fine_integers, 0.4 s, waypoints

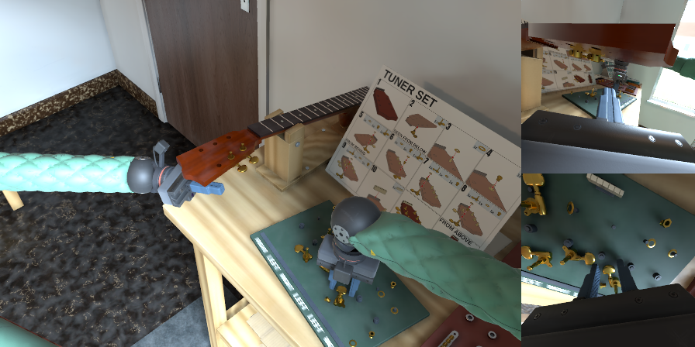R 627 -192 845, 0 0 -100, 4 -100 0, 31. L 675 127 936, 6 -98 19, -100 -6 0, 0. Base. Camera 73 -295 1719, 62 33 -71, 46 -89 -1
62675,-19214,84461,31401,607,-32,3100,67526,12688,93596,11024,-10448,13417,0,0,0,0

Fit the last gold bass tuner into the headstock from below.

62634,-19225,84388,31400,611,-25,0,67520,12683,93596,11016,-10445,13423,0,-1,2,-2
